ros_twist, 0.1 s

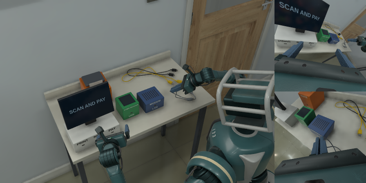R 456 -157 152, 70 30 -65, 38 -93 -2, 3. L 475 289 221, 58 -70 -41, -66 -70 25, 110. Base. Camera -106 821 1182, 47 -56 -68, -78 -63 -2

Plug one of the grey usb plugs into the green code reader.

right_twist: {linear: {x: 0.042, y: 0.148, z: -0.152}, angular: {x: 0.05, y: 0.10, z: 0.15}}
right_gripper: {position: 0.000}
left_twist: {linear: {x: 0.000, y: 0.000, z: 0.000}, angular: {x: 0.00, y: 0.00, z: 0.00}}
left_gripper: {position: 0.110}
cmd_vel: {linear: {x: 0.000, y: 0.000}, angular: {z: 0.00}}
